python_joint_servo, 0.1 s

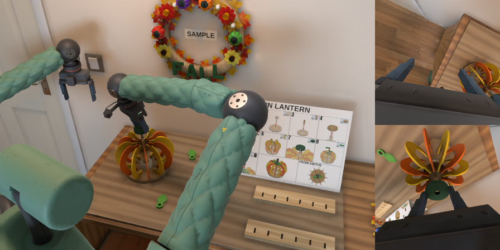R joints 118 2 -99 96 102 -84 -75, 653 260 221, 27 -7 -96, 23 97 0, 53. L joints 118 78 -96 106 101 -109 54, 639 574 265, 0 0 -100, 42 -91 0, 110. Torso joints 516. Camera -173 -580 1022, 66 49 -57, 57 -82 -5
right.servo_j([2.068, 0.038, -1.732, 1.684, 1.774, -1.461, -1.307])
right.gripper.move(0.053)
left.servo_j([2.065, 1.366, -1.679, 1.846, 1.768, -1.895, 0.945])
left.gripper.move(0.110)
torso.move(0.516)

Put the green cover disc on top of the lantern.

right.servo_j([2.061, 0.039, -1.736, 1.691, 1.766, -1.456, -1.300])
right.gripper.move(0.043)
